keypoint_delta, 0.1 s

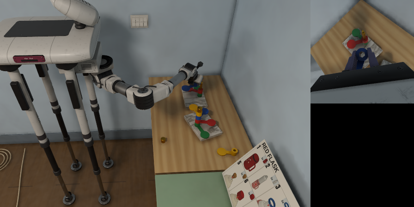R 264 931 1283, 30 78 54, 87 1 -50, 30. Base. Camera 1124, 0 65 76, 100 0 0

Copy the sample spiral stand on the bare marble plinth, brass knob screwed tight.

R518500525522498490471498521 B500500500
